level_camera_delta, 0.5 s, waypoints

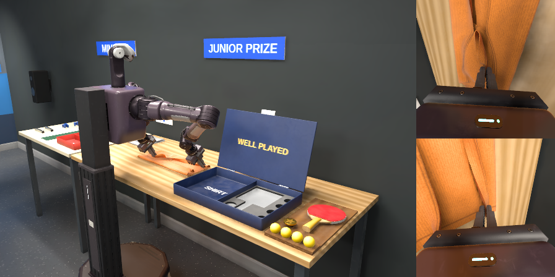R -38 675 1869, 42 79 45, 55 -61 57, 4. L -350 666 2046, 36 85 39, -58 53 -61, 3. Base. Camera 1500, 0 27 96, 100 1 0

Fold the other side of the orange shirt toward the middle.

R498498499496500503522 L497499499496500503523 B500500500
